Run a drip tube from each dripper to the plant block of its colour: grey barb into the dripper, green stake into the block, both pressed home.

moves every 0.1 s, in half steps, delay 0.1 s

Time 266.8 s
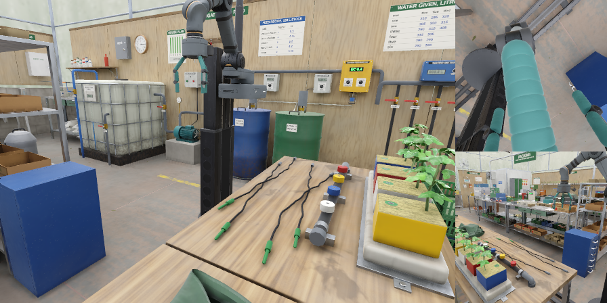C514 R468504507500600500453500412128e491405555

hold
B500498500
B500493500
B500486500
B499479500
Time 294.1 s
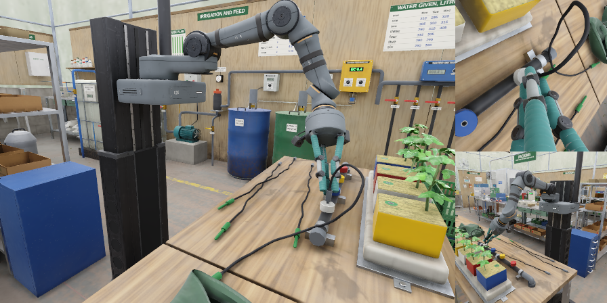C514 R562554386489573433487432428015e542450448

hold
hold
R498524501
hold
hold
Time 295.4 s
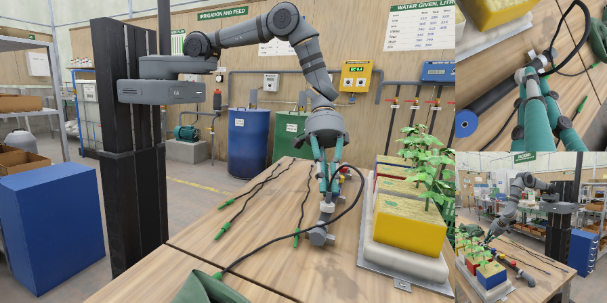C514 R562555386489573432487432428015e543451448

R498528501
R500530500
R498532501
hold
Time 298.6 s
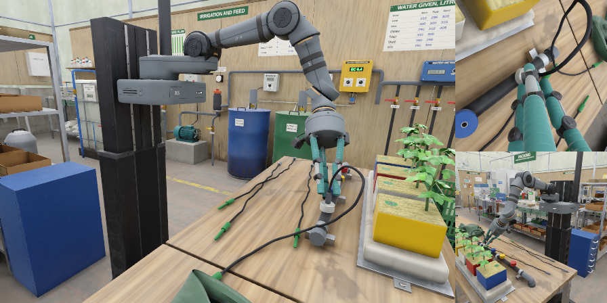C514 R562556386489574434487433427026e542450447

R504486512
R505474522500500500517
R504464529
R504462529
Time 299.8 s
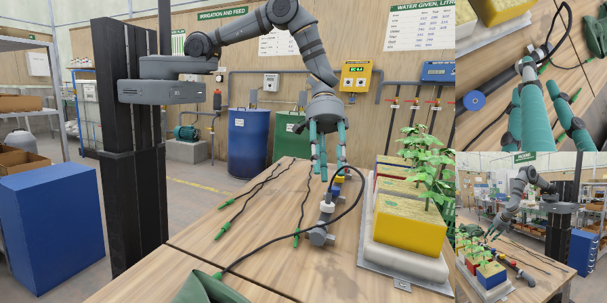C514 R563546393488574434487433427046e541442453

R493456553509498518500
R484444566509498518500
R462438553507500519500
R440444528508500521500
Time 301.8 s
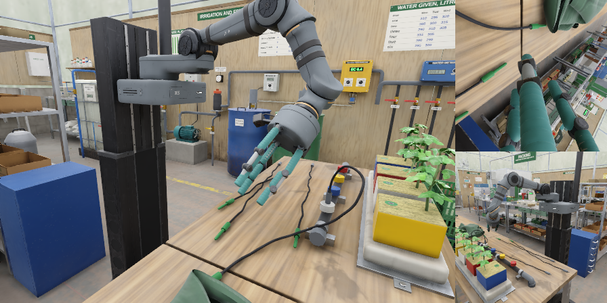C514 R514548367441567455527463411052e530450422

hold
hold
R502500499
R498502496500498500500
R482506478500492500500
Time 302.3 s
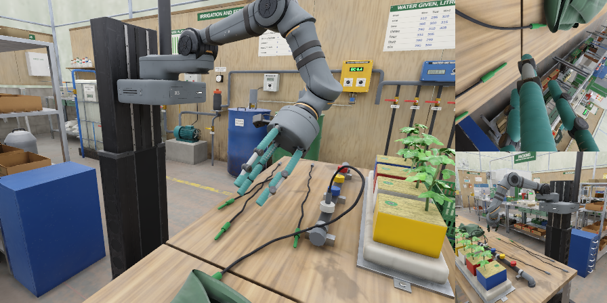C514 R514548368441567455527463411052e531450422

R462512456500488500500
R450532445500484500500
R450548447500484500500
R466546464500486500500
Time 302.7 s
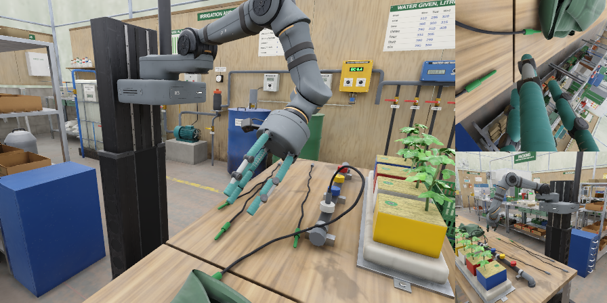C514 R507552360445567450534463414052e526451416

R485534483500490500500
R495518496
hold
hold
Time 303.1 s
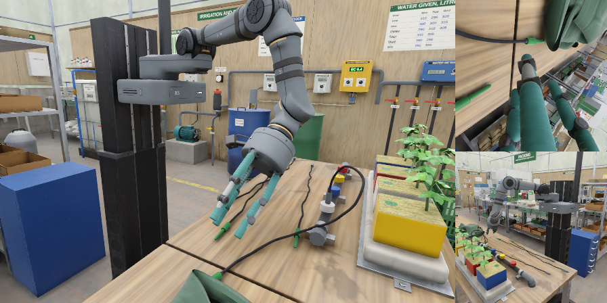C514 R502559355449567446540463416052e524456412

hold
R502508486499500498473
R502516472
R501524457
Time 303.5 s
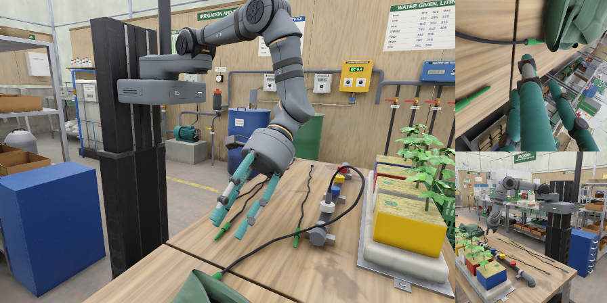C514 R502560354449567446540463416051e523457411

R501528450500498500500
R498534452
R494536458
R491534469
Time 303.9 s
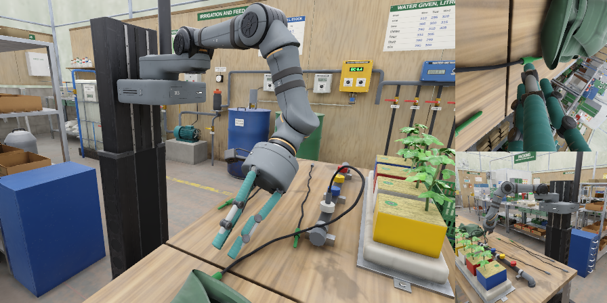C514 R502566344449567446540463416025e520465406

R492530479
R495520487
R496512493499498498475
R498508496
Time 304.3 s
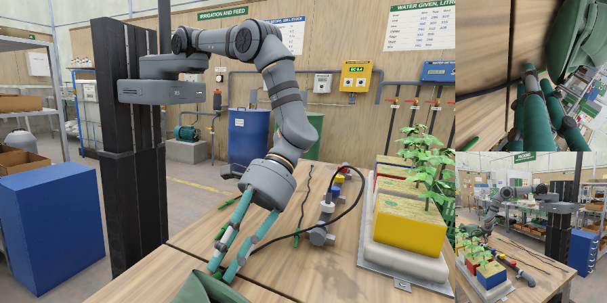C514 R500572339449567446540463416025e518473403

R498510496
hold
hold
hold
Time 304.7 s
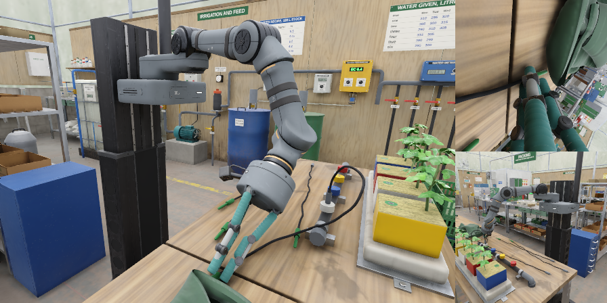C514 R500573339449567445541463417016e517473403

R505486497497508490500
R513462500496518479500
R521428510495524473500
R525402519494526471500e497392520
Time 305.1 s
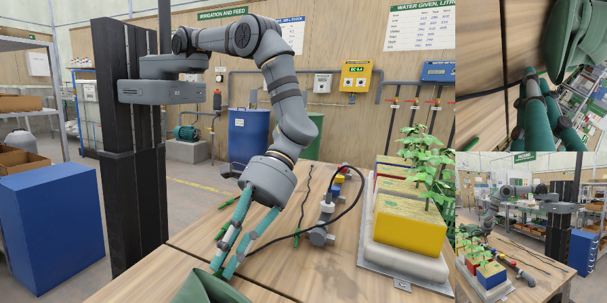C514 R502569338451570447533458415015e517468403

R532392524494526471500
R537396528494526471500
R543408536494528471500
R549420547496528471500
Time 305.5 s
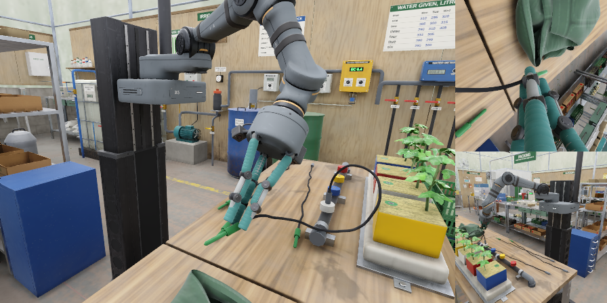C514 R508548343459577452507450414015e516445408

R557438559497526472500
R563452567494526471500
R567468569494526471500
R567480569494526471500
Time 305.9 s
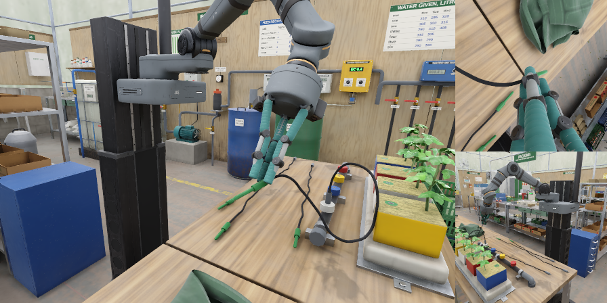C514 R520534354467584456479448417015e516431419

R564486568496526471500
R562486569496526471500
R563486571494524471500
R561488572494524471500
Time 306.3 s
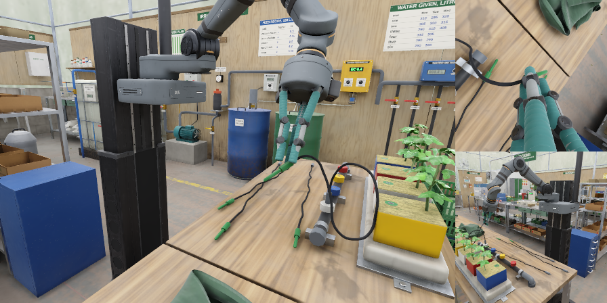C514 R534530369478588458453453426015e519424430

R560488573494526471500
R559488571496526471500
R559488571496524471500
R557490572494524471500
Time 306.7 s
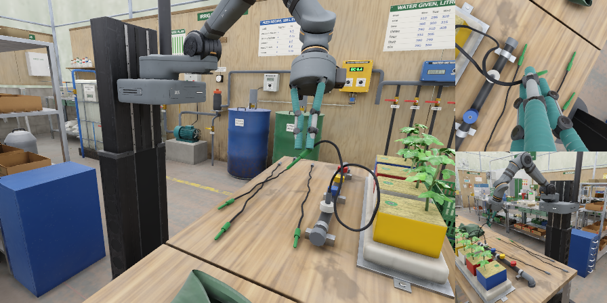C514 R547527385489590457430462439015e522420443

R559490571494526471500
R560490570494526471500
R568490562494526471500
R575492547494524470500
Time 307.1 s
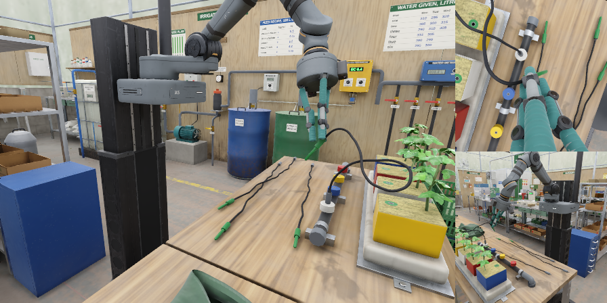C514 R560525400500589455414477455015e524418456

R582494525494524470500
R587494503494524470500
R586496479494526470500
R581498461494524470500
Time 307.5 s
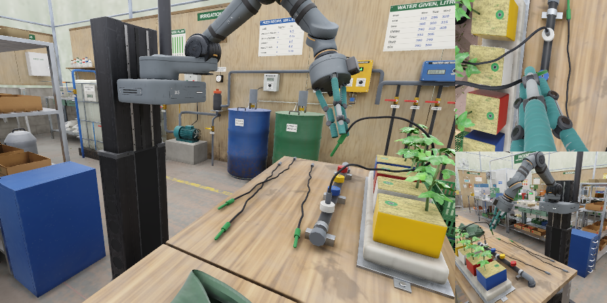C514 R577523407510586450404495473015e529422464

R577502452494524470500
R570506453494524470500
R556516460494524470500
R538522469492522471500
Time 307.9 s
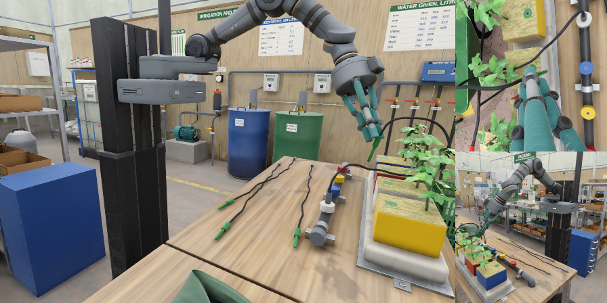C514 R593524398517581444402515492015e535433461

R519522484493518477500
R506518495495512485500
R501510497498506492500
hold
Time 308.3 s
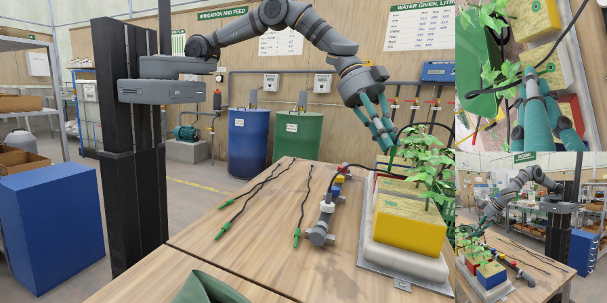C514 R599528394522575438405532504015e537442462

hold
hold
R499512498
R498522496
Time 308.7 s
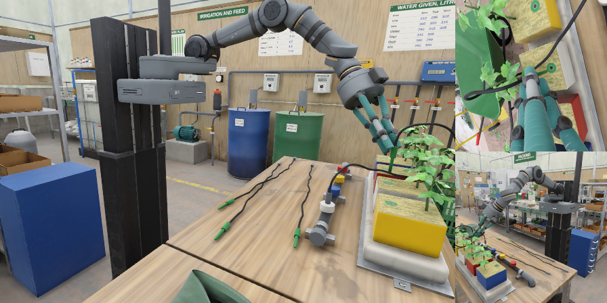C514 R599529394523575438406533505015e537442462

R497526495
R498520496501500497500
R499520498
R500522500
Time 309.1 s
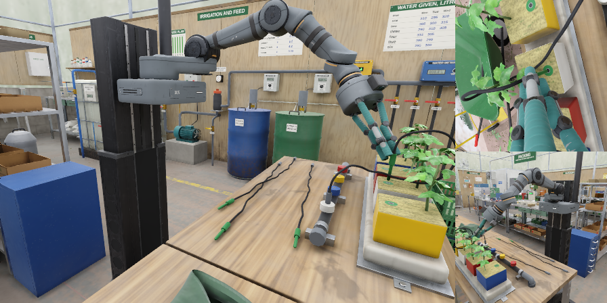C514 R598533393523575438406533505015e538445461

R500526500
R500530500
R500532500
R498536501
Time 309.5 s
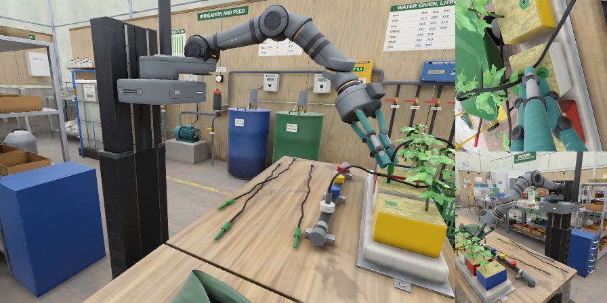C514 R598539393523575438406534505015e538450461

R498540501501500502500
R496544502
R497540499
R497530499
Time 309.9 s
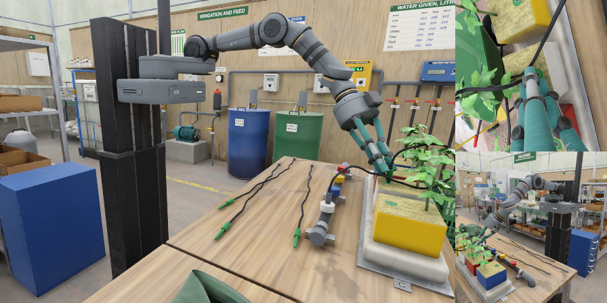C514 R598544393524574437406534505015e539455462

R497528499
R497530499
hold
hold
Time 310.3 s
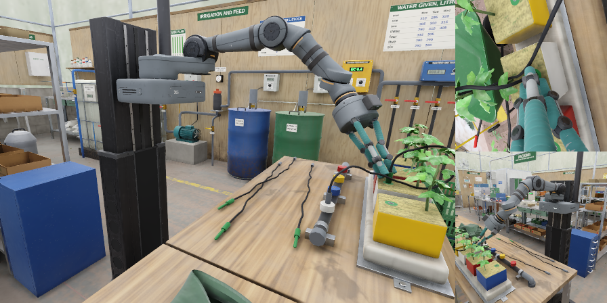C514 R598545393524573436406535504015e539457462

R497518499
R497508499
R497502499
R497498499
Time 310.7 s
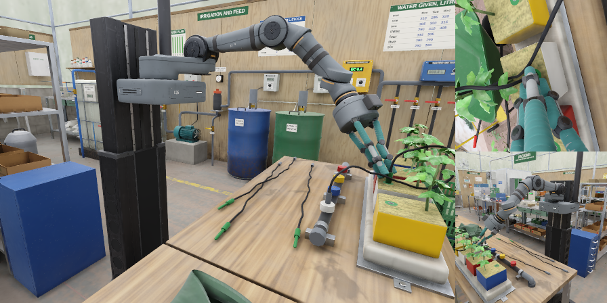C514 R598545393524574437406534505015e539456462

R499496498
R499496498500500500511
R497496499500500500500
hold
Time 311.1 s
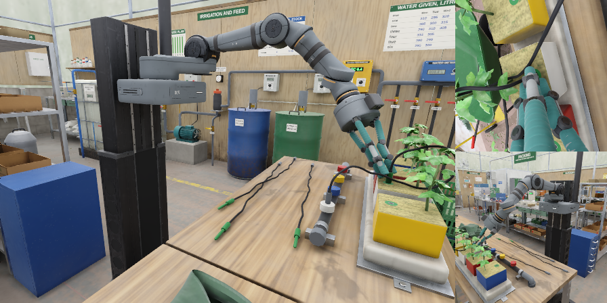C514 R598545393523575438406533505015e539454461

hold
R501500502500500500514
R498488510
R493474522500500500517
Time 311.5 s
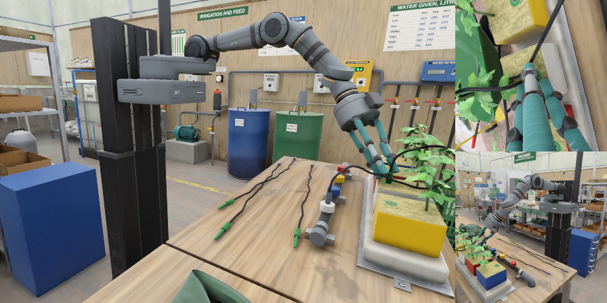C514 R598544393523575438406533505029e539454461

R489462528
R489460528
R494472519
R496484511
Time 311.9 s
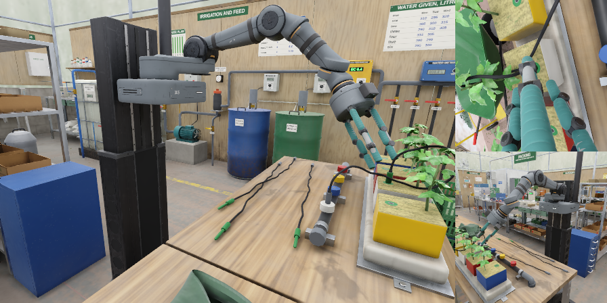C514 R596537398524575438406534505046e536447466

hold
hold
hold
hold
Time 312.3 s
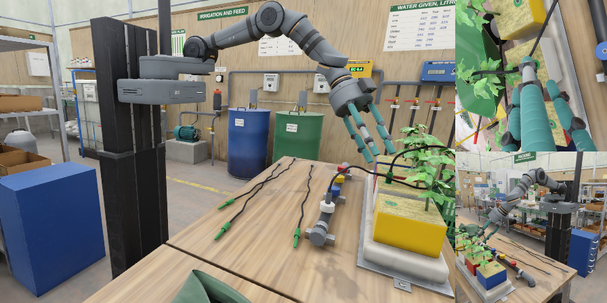C514 R596535399523575438406534505046e536445467

R487496509512504501506
R467492519525510501500
R444486531533512499500
R428486543535512498500
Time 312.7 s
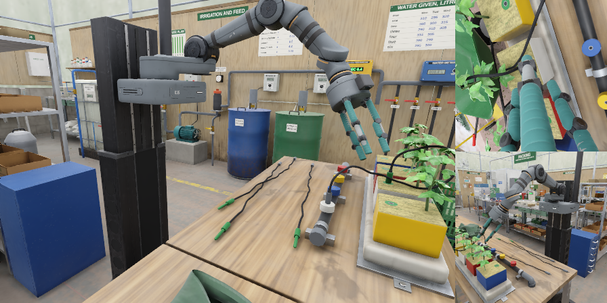C514 R591534402520581446406532513052e535440465

R419486552536512500500
R422488558537512502500
R434492565537514502500
R447498576538514501500
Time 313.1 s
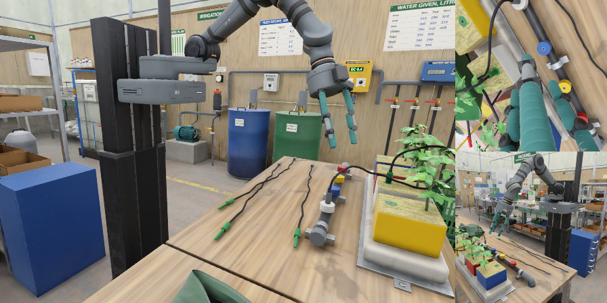C514 R575531413517592466408528529052e526424462

R468504588538512501500
R492508594538512501500
R516514593538512501500
R530518590538514499500
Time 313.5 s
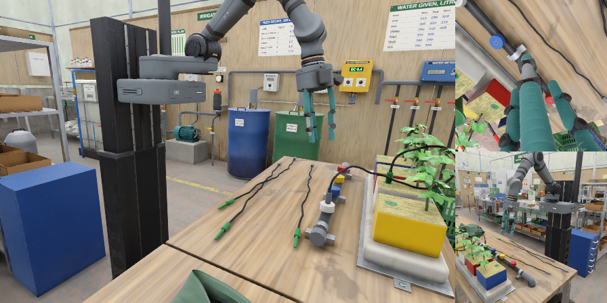C514 R570532432515598490412518544052e523417460

R537518586538514499500
R542518586538512499500
R543520584538512499500
R543524584538512499500
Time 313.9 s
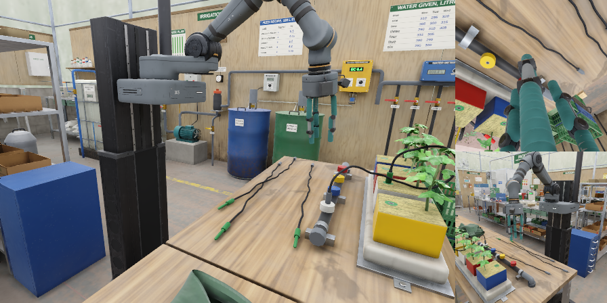C514 R578536450515598514417505555052e528421459

R541530580537512497500
R540536578537514497500
R538544575537514497500
R538550570537512497500
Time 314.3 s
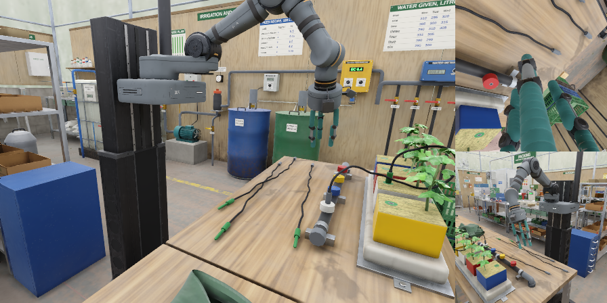C514 R586542467518591537422490562052e535431456

R534556563537514497500
R532558558537514497500
R524554548537514497500
R520544535535514498500
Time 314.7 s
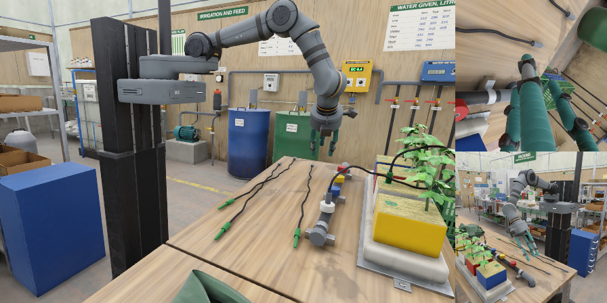C514 R593554481523578558428473564052e542448453

R514528518526512498500
R507518510517508498500
R503508505508504498500
hold
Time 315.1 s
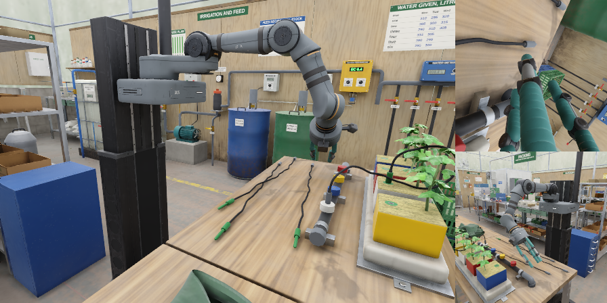C514 R595560484527568569432463564052e544462449

hold
hold
R495508512500500500473
R489516523
